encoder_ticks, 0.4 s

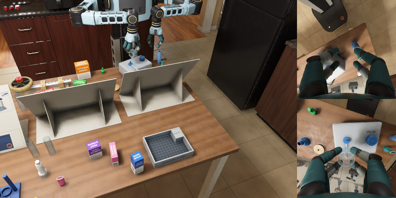R joints 91 41 -88 109 -88 94 146, 432 -126 1041, -2 -2 -100, -22 97 -2, 18, tips 19 -18 130, 19 17 131, -19 16 130, -19 -17 131. L joints 85 38 -88 127 -94 91 148, 341 78 1011, 0 0 -100, 52 86 0, 34, tips 19 25 131, 19 -25 131, -19 -25 131, -19 25 130. Torso joints 757. Base. Camera 1576 -543 1731, -68 32 -66, 40 91 3
3078,2510,1052,3293,1044,3120,3708,18,19,-18,130,19,17,131,-19,16,130,-19,-17,131,3012,2479,1050,3493,976,3089,3730,34,19,25,131,19,-25,131,-19,-25,131,-19,25,130,757,0,0,2048

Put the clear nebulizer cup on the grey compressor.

3058,2544,1041,3351,1022,3097,3732,3,19,-5,125,19,-4,121,-19,-3,122,-19,4,121,3012,2480,1050,3492,976,3089,3729,34,18,26,131,19,-25,130,-19,-25,131,-19,25,130,757,0,0,2048
